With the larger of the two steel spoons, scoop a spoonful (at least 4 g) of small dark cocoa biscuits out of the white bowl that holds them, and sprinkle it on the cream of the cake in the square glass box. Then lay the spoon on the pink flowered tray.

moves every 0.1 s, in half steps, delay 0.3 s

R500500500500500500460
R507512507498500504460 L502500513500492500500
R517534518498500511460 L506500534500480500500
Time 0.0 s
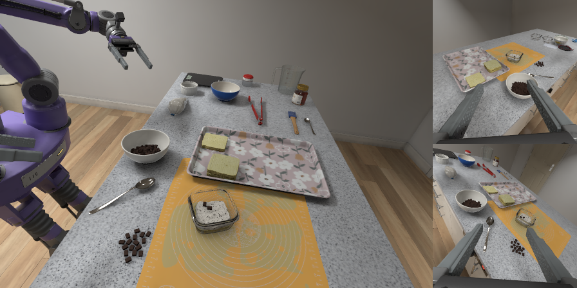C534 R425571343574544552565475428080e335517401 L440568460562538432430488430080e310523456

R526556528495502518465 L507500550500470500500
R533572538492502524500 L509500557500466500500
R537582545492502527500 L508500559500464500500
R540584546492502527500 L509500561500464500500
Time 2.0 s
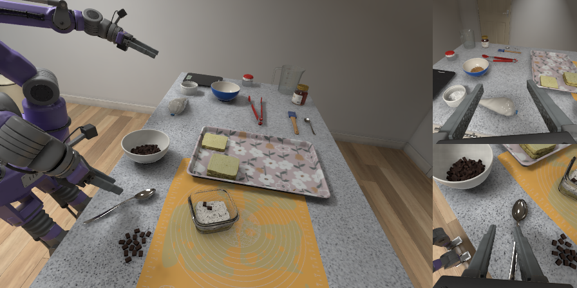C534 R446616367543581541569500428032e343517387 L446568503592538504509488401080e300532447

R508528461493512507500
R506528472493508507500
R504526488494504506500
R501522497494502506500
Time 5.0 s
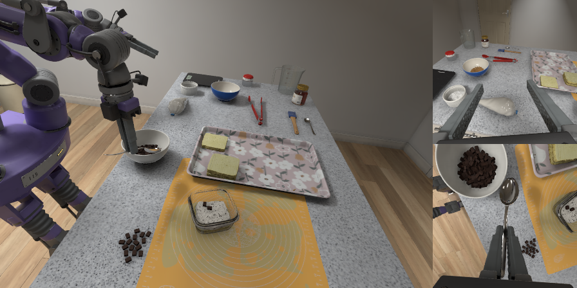C534 R455594378509600496588490453007e347518387 L446568503592538504509488401080e300532447

R507478517473478513500
R507480514471478514500
R507480514472478516500
R507480514474478515500
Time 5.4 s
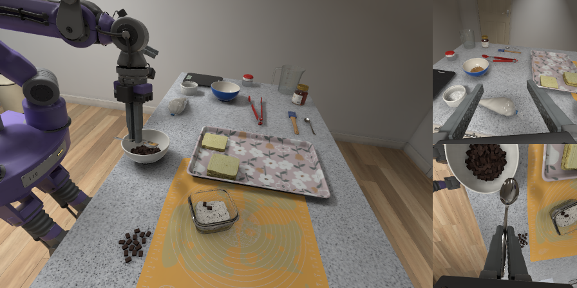C534 R457589382500597477595493470007e353519388 L446568503592538504509488401080e300532447

R507478514473478513500
R507480514473478513500
R507482517471480514500
R503488522468484509500
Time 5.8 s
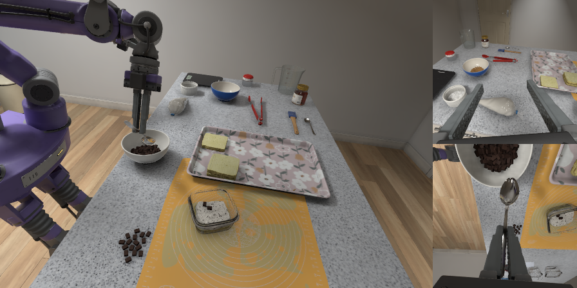C534 R458585385495591460599499485007e360521391 L446568503592538504509488401080e300532447

R499498527465490502500
R494506530466496496500
R492510532468498492500
R494510523477500494500
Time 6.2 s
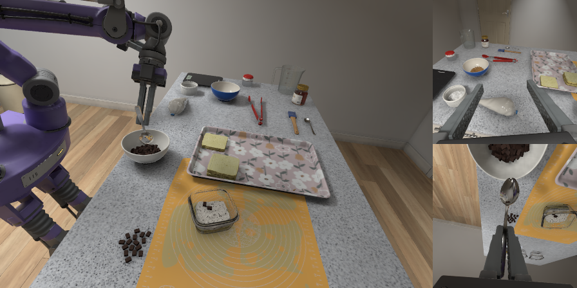C534 R460581389494579438600508500007e364523395 L446568503592538504509488401080e300532447

hold
hold
hold
R500502500
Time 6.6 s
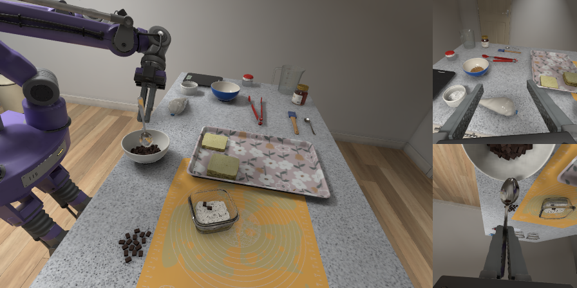C534 R458582395498563422600504501007e367525400 L446568503592538504509488401080e300532447

R498518504492506503500
R497536507482510505500
R499546510481508503500
R498546511488504501500
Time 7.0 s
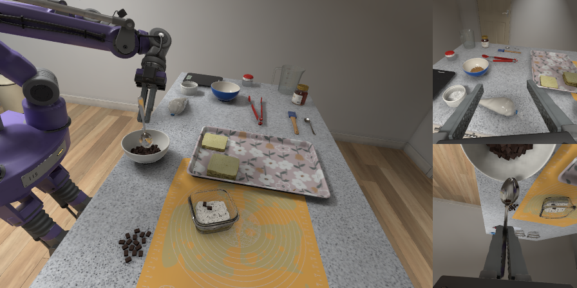C534 R458582395498562422600504501007e367525400 L446568503592538504509488401080e300532447

R497540507501502502500
R498532501515500504500
R503528493526500507500
R504524488533500510500
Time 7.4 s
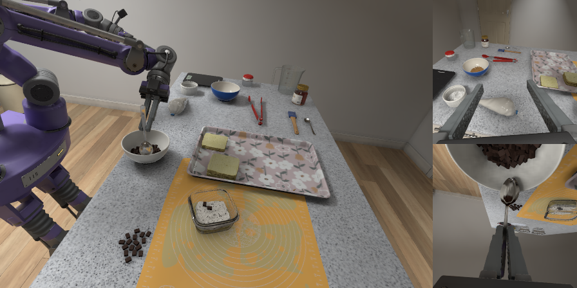C534 R458591397492553415600507495007e374529404 L446568503592538504509488401080e300532447

R504524488535500510500
R502522489535500510500
R502524492535500510500
R501522494538500511500
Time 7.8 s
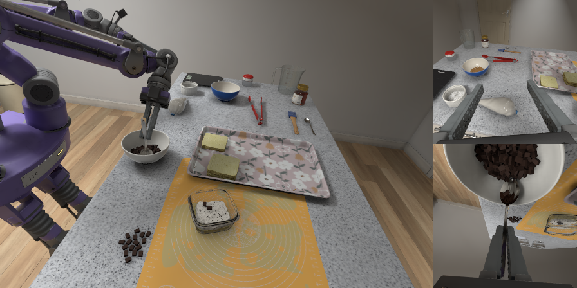C534 R458598396489565425599512496007e374529402 L446568503592538504509488401080e300531447

R498522501538500511500
R498522508535500510500
R498522511535500510500
R498522511535500510500
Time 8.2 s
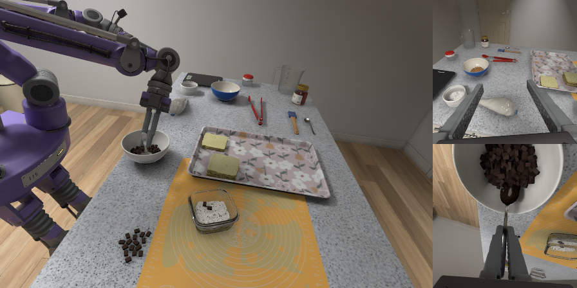C534 R458603394484582445598519500007e372527397 L446568503592538504509488401080e300531447

R496516515529500507500
R494512521521500506500
R494512521522500507500
R496514515530500509500
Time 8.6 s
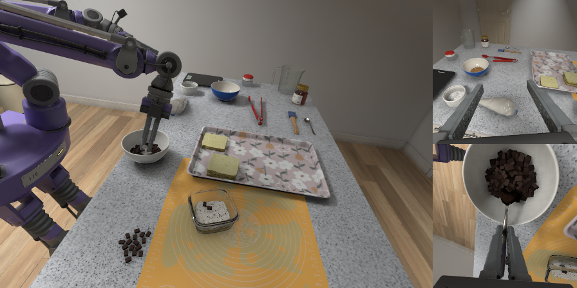C534 R458607396479591466597525506007e372527394 L446568503592538504509488401080e300531447

R497514509534500511500
R498512508535500510500
R496506512535502510500
R494498513535502510500
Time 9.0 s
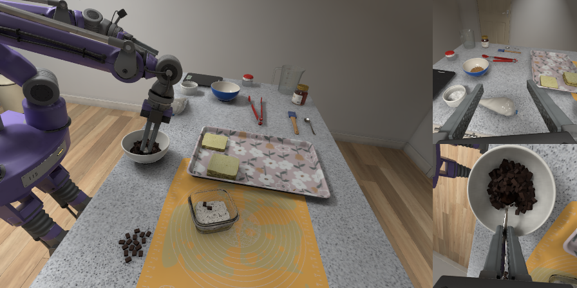C534 R457610400473595486595529512007e374528393 L446568503592538504509488401080e300532447

R498494504530500509500
R503492493523500506500
R504488485519500507500
R506486484518500505500
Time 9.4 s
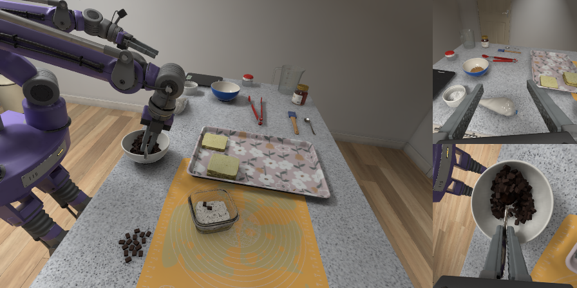C534 R456611402467594511593531519007e376529389 L446568503592538504509488401080e300532447

R504484485523500506500
R503484486529500507500
R502488489533500510500
R503492493534500511500
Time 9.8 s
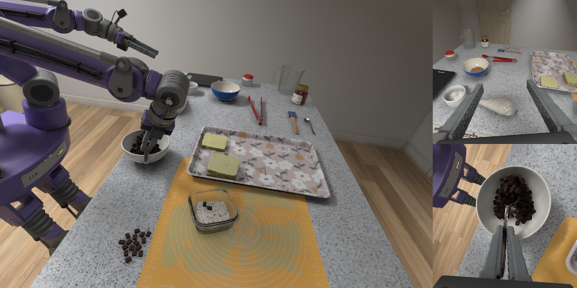C534 R457609400463589526592531524007e379531387 L446568503592538504509488401080e300531447

R502488496533500510500
R502484499528500506500
R501488502517502503500
hold
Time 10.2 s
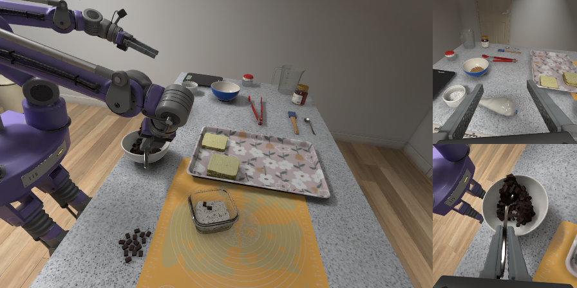C534 R458607398459580543590530530007e383535382 L446568503592538504509488401080e300532447

R498500501500500500500
R500500500
hold
R500500500
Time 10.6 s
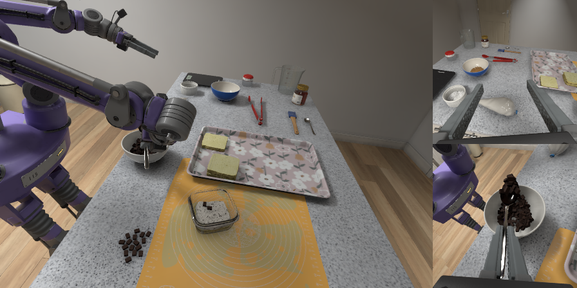C534 R458604398456571556590528534007e385537380 L446568503592538504509488401080e300531447

R503500493501504502500
R514502474501514502500
R526502456502524503500
R533504445501532502500
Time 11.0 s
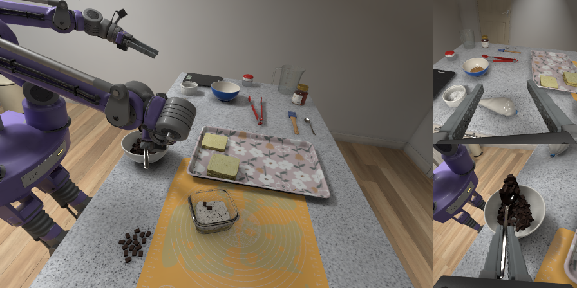C534 R458604398456571555590528535007e385536380 L446568503592538504509488401080e300531447

R538504441500536500500
R540504440498538501500
R541504442498538501500
R541506442500538500500
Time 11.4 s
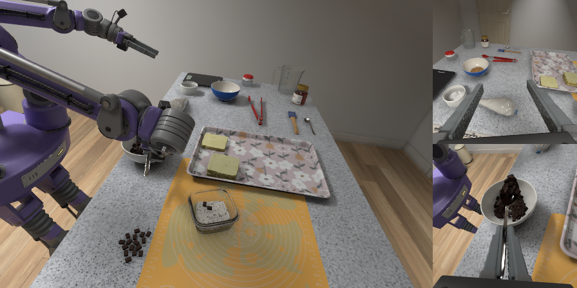C534 R462605389464570562593530520007e386538376 L446568503592538504509488401080e300532447

R540506440499538498500
R538504439499538498500
R541504439500538500500
R541504439500538500500
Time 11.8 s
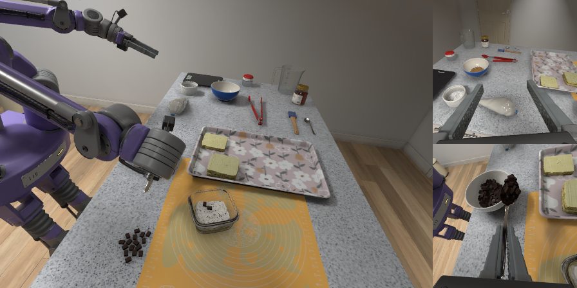C534 R471606377482570569595530493007e387540370 L446568503592538504509488401080e300531447

R540504437500538500500
R540506437499538498500
R540506437497538499500
R541508435498538501500
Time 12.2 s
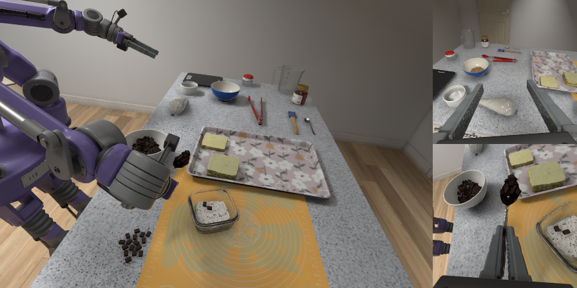C534 R479607363503570571589530467007e386542364 L446568503592538504509488401080e300532447

R540510433497534502500
R536518435495524503500
R531522446493514504500
R523520458494506506500
